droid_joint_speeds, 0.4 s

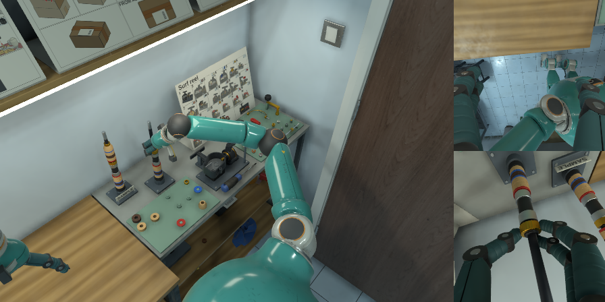R joints 112 65 -59 96 69 -78 -26, 678 -162 186, 61 11 -78, 5 98 17, 17, tips 0 -18 145, 12 20 147, -12 12 144. L joints 54 141 14 97 -32 115 -58, 292 328 396, 0 0 -100, 0 -100 0, 126, tips 0 75 145, 12 -74 147, -12 -74 147. Torso joints 354. Base. Camera -176 228 1058, 55 -46 -70, -64 -77 1

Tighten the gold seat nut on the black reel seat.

[0.32, -0.66, -0.28, -0.50, -0.47, -1.05, 1.59, 0.98, 0.000, 0.000, 0.000, 0.000, 0.000, 0.000, 0.000, 0.000, 0.000, 0.00, 0.00, 0.00, 0.00, 0.00, 0.00, 0.00, 0.00, 0.000, 0.000, 0.000, 0.000, 0.000, 0.000, 0.000, 0.000, 0.000, 0.000, 0.000, 0.000, 0.000]
